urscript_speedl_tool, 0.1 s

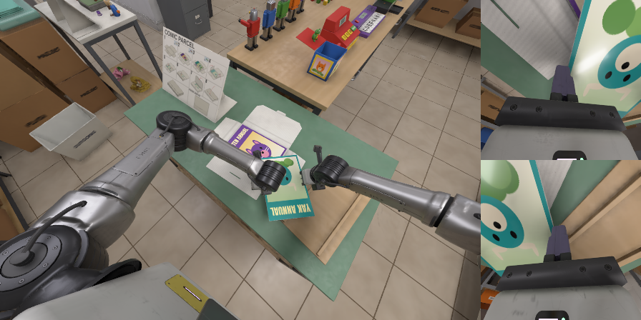R 272 619 208, 0 98 18, 100 -2 9, 0. L 84 621 191, -3 99 16, 100 2 9, 0. Base. Camera 1526, 0 90 43, 100 0 0

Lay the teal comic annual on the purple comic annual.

speedl(in_tool([-0.004, -0.032, 0.001, -0.10, 0.03, 0.66]), a=5) # right
rq_move(252) # right
speedl(in_tool([0.118, -0.023, 0.022, -0.12, 0.01, 0.66]), a=5) # left
rq_move(255) # left
set_base([0.000, 0.000, 0.00])
